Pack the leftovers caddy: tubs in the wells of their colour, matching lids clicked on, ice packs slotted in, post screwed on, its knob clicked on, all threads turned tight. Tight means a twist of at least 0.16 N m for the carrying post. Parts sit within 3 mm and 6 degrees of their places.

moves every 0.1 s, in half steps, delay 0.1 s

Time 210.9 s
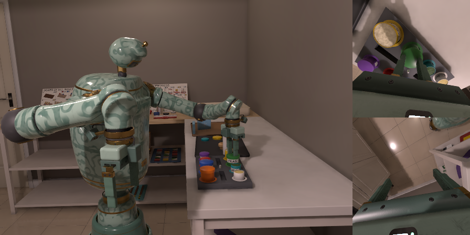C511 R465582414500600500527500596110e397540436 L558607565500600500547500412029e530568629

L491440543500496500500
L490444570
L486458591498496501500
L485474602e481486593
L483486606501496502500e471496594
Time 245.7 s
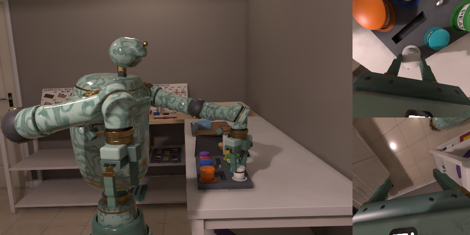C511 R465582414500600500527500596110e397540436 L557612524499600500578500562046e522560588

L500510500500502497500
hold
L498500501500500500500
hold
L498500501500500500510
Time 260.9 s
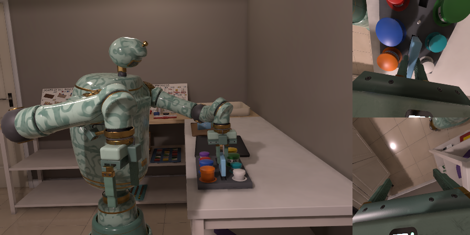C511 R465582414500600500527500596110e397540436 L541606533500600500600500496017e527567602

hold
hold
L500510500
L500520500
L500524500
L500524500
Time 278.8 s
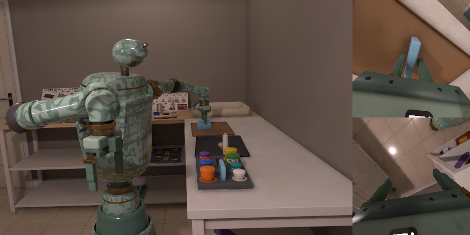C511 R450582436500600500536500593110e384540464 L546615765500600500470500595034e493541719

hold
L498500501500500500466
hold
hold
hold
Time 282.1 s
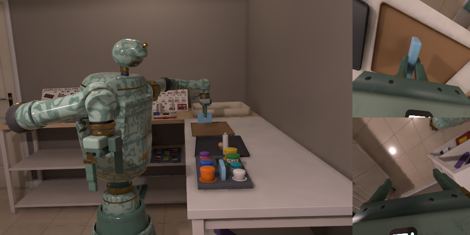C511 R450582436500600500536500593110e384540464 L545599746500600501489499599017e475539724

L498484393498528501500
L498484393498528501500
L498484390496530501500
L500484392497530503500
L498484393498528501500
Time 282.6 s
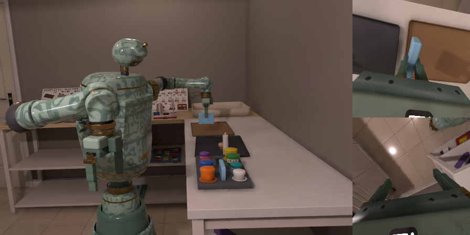C511 R450582436500600500536500593110e384540464 L545595717500600501515499599017e474537725

L498484393498528501500e525506495
L497484392498530501500
L500484392498530501500
L498484390498528501500
L498486393498528501500
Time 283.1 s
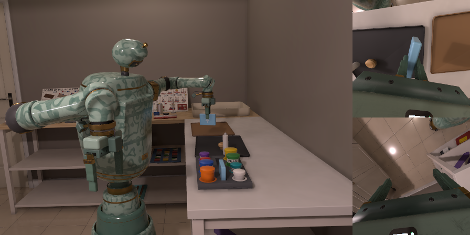C511 R450582436500600500536500593110e384540464 L545591688500600501541499591017e483538722

L498486393498528501500
L498484393498528501500
L498484393500530500500
L498484393499530498500
L498484393497528500500
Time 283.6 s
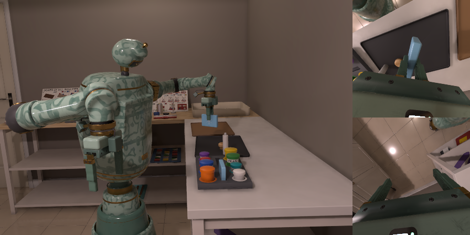C511 R450582436500600500536500593110e384540464 L545587659500600501564499577017e502542714

L498484393498528501500e580502443
L499484395500528500500
L499484395500528500500
L497486394500528500500
L497484394499528498500
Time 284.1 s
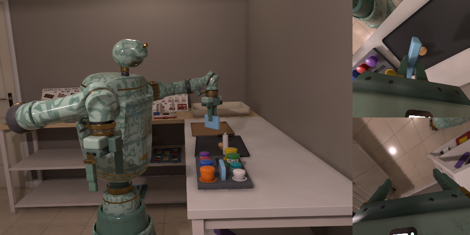C511 R450582436500600500536500593110e384540464 L544583630500600501582500557017e523542695

L498484396499528498500
L499484395498528501500
L499484395498528501500
L498492393499530498500
L498502396499528498500
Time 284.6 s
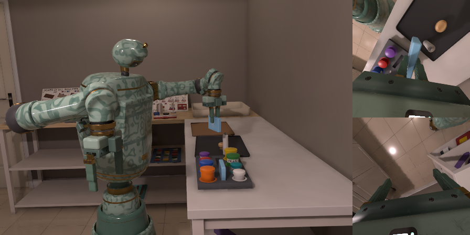C511 R450582436500600500536500593110e384540464 L544579602499600501594500534017e536540668

L499520400499528498500e518528405
L500546412497528500500e510552414
L499570429497528500500e501570432
L501586453497528500500
L500586474499524498500
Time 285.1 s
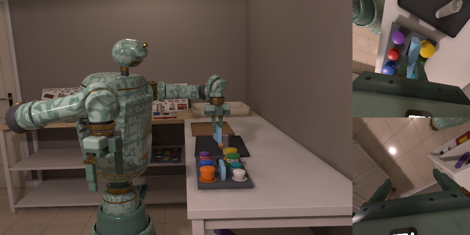C511 R450582436500600500536500593110e384540464 L543591578500600501600500508017e538553647

L498572491499518498500
L500548500499510498500
L501524502500504500500
hold
hold
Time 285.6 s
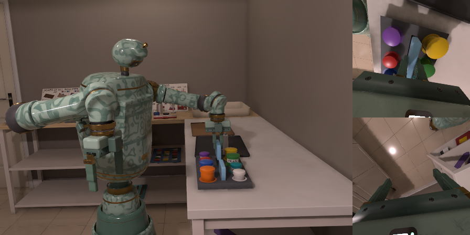C511 R450582436500600500536500593110e384540464 L544605576500600500600500496017e537562646

hold
hold
hold
L500498503
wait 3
L497508500
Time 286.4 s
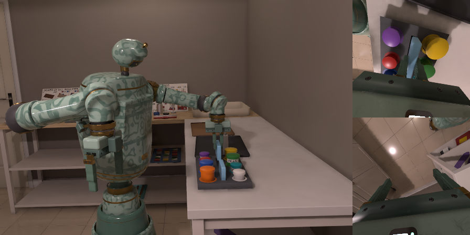C511 R450582436500600500536500593110e384540464 L544605576500600500600500496017e537562647

L499518498
L499522498
L497520500
L498520501
L498520501e491524502
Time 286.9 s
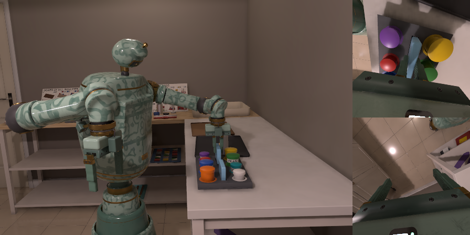C511 R450582436500600500536500593110e384540464 L543610576500600501600500496017e535566646

L500520500
L500520500
hold
L498502501
hold
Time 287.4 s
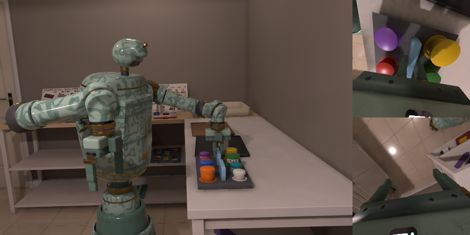C511 R450582436500600500536500593110e384540464 L543614576500600500600500496017e534570646

L498502501500500500500
hold
hold
L498502501500500500511
hold
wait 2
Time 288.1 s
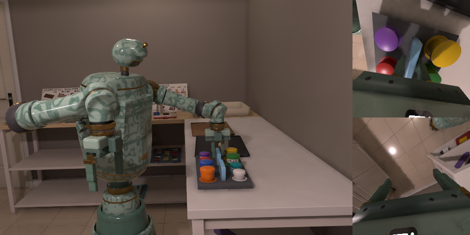C511 R450582436500600500536500593110e384540464 L543615576500600500600500496028e534570647

L500494500
L500474500
L501452504500498500500
L505440516500490500500
L511440532500480500516
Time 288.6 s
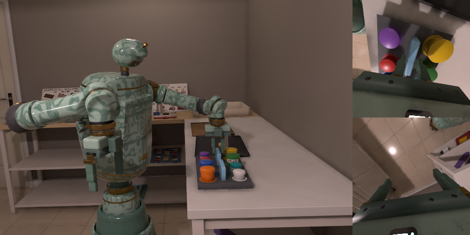C511 R450582436500600500536500593110e384540464 L544606577501600500600499499028e536563648

L518450550501472502500
L522464562501468502500
L524472568500466500500e498474561
L524474571500464500500e493480565
L524474571500464500500e489480563
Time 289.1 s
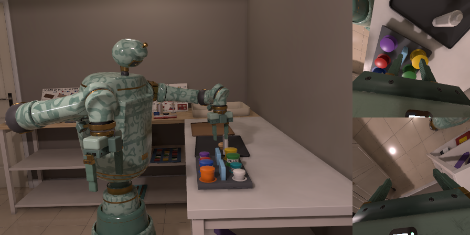C511 R450582436500600500536500593110e384540464 L550596593501600500596500529044e537554663

L524476571500466500500
L524478571501466502500
L524482571501466502500
L526484569500466500500
L523488566500468500500
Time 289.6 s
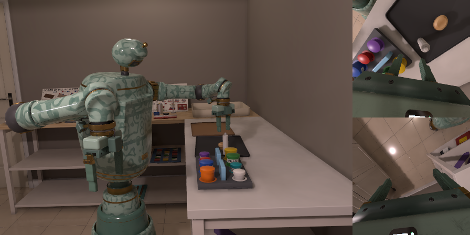C511 R450582436500600500536500593110e384540464 L557590612500600500581500558044e532548679

L516502549500476500500
L510516528500484500500
L504516512
L500508503
hold
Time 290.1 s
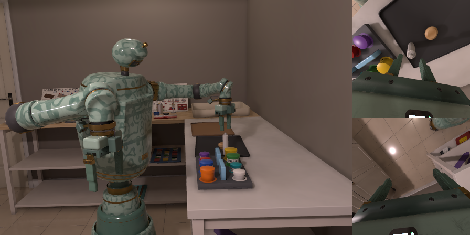C511 R450582436500600500536500593110e384540464 L559593619500600500573500568044e529549685

hold
hold
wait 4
L502522499
L503546497
L502560499
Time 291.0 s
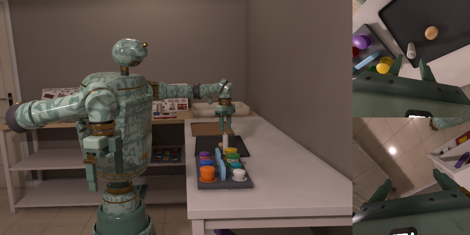C511 R450582436500600500536500593110e384540464 L559596619500600500573500568044e529552684

L500562500
L497550500
L497534500500500500500
L498516501
hold
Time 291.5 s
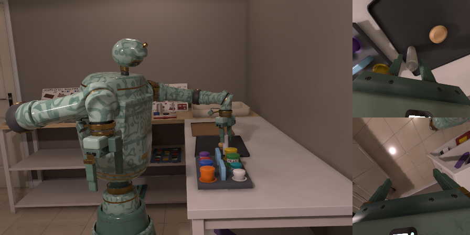C511 R450582436500600500536500593110e384540464 L559609619500600500573500568044e528558684

hold
L500500500500500500460
L500500500500500500460
L499500498500500500460
L498498501500500500490
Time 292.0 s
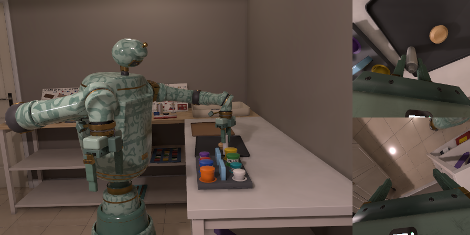C511 R450582436500600500536500593110e384540464 L559609619500600500573500568026e528558684

L498494501500500500490
L500474500500500500490
L500450500
L500438500e506474501
L498442501e506476498
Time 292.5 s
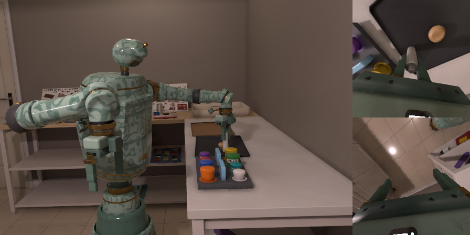C511 R450582436500600500536500593110e384540464 L559602619500600500573500568026e529553684

L500464500
L500486500
hold
hold
L495484484500490500500
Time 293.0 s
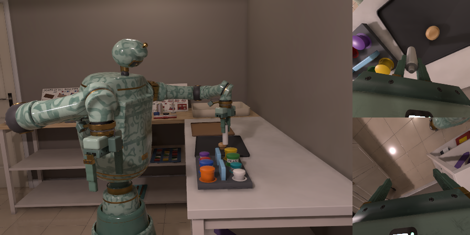C511 R450582436500600500536500593110e384540464 L559596619500600500573500568026e530551684

L490468462500480500500
L483462431500474500500
L476468411500468500500
L475472399499464498500
L473474398499464498500
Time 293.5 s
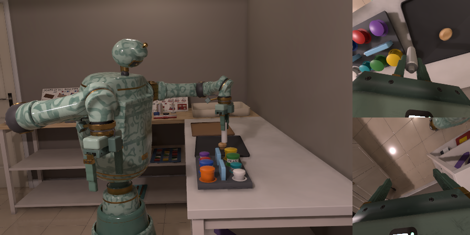C511 R450582436500600500536500593110e384540464 L555588600500600500553500585026e536543669

L472474399499464498500e519470410
L472474396499464498500e513470405
L472474396499464498500e505470405
L473474398499464498500
L472482399497464500500
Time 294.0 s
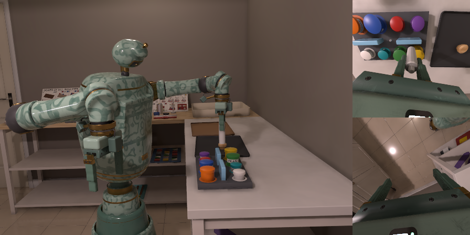C511 R450582436500600500536500593110e384540464 L547581572500600501522499598026e539534643

L474494402497462500500
L479534424497464500500
L488570450499466498500
L495574478497474500500
L499558496497482500500
